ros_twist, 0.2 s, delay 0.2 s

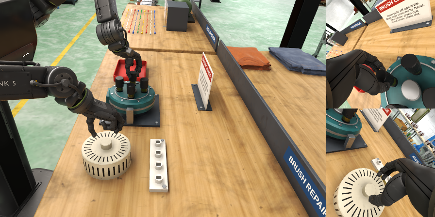R 506 -174 998, 0 0 -100, 82 58 0, 46, tips 12 10 104, 20 68 105, 6 69 105, -9 33 56, -18 32 50. L 488 157 1016, 0 0 -100, -41 -91 0, 23, tips 13 -20 104, 20 -56 105, 5 -57 104, -8 -34 53, -18 -33 48. Base. Camera 731 -655 1435, -12 82 -56, 98 19 7

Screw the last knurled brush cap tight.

right_twist: {linear: {x: 0.001, y: 0.003, z: 0.000}, angular: {x: 0.00, y: 0.00, z: 0.00}}
right_gripper: {position: 0.046}
right_thumb: {thumb_x: 0.000, thumb_y: 0.000, thumb_z: 0.000}
right_index: {index_x: 0.000, index_y: 0.000, index_z: 0.000}
right_middle: {middle_x: 0.000, middle_y: 0.000, middle_z: 0.000}
right_ring: {ring_x: 0.000, ring_y: 0.000, ring_z: 0.000}
right_little: {little_x: 0.000, little_y: 0.000, little_z: 0.000}
left_twist: {linear: {x: 0.001, y: -0.003, z: -0.001}, angular: {x: 0.01, y: 0.02, z: -2.10}}
left_gripper: {position: 0.008}
left_thumb: {thumb_x: 0.000, thumb_y: 0.002, thumb_z: 0.005}
left_index: {index_x: 0.000, index_y: 0.000, index_z: 0.000}
left_middle: {middle_x: 0.000, middle_y: 0.000, middle_z: 0.000}
left_ring: {ring_x: 0.000, ring_y: 0.000, ring_z: 0.000}
left_little: {little_x: -0.002, little_y: 0.000, little_z: -0.009}
cmd_vel: {linear: {x: 0.000, y: 0.000}, angular: {z: 0.00}}
